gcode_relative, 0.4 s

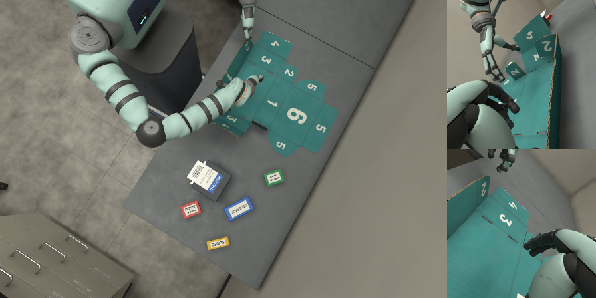R 499 -15 908, 0 0 -100, 21 98 0, 81, tips 13 -19 99, 17 95 101, 4 95 102. L 379 176 903, 12 -16 -98, -60 78 -20, 33, tips 13 -8 94, 13 -70 94, 5 -37 63. Base. Camera 612 -402 1888, -8 14 -99, 87 50 0

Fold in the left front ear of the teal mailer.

T1 G91 G1 X1.6 Y11.5 Z-46.0 A0.7 B-0.2 C-2.6 S80.6
T1 M100 (thumb) 0.0 7.1 3.7
T1 M100 (index) -0.1 -3.2 1.2
T1 M100 (middle) 0.0 -2.4 0.9
T2 G91 G1 X0.1 Y0.4 Z-7.3 A0.0 B0.0 C0.0 S25.0
T2 M100 (thumb) 0.2 -1.4 -0.4
T2 M100 (index) 0.1 1.7 0.3
